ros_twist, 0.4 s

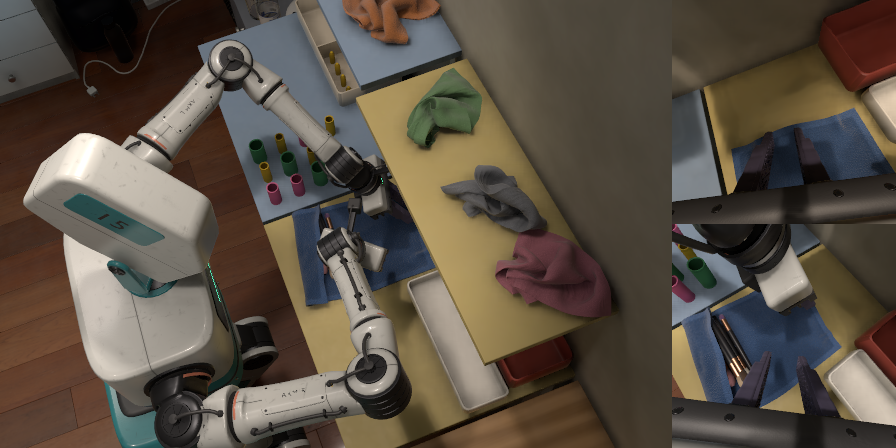R 456 54 104, 31 31 -90, 71 -70 0, 40. L 585 143 45, 48 -13 -87, -26 -97 0, 32. Base. Camera 267 -600 1515, 9 46 -88, 93 -35 -9

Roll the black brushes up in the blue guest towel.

right_twist: {linear: {x: -0.102, y: 0.039, z: -0.002}, angular: {x: 0.19, y: -0.10, z: 0.61}}
right_gripper: {position: 0.040}
left_twist: {linear: {x: 0.004, y: -0.050, z: -0.008}, angular: {x: 0.00, y: 0.00, z: 0.03}}
left_gripper: {position: 0.032}
cmd_vel: {linear: {x: 0.000, y: 0.000}, angular: {z: 0.000}}
